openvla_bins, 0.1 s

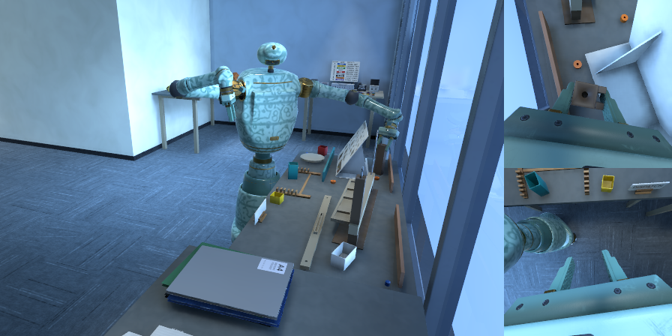R -99 -253 1718, 17 93 32, -14 34 -93, 51. L 768 -117 2013, -39 92 -5, -70 -26 66, 47. Base. Camera 744, 2 -94 -35

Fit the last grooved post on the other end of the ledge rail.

128 128 128 128 128 128 119 128 127 127 128 128 128 87 128 128 128
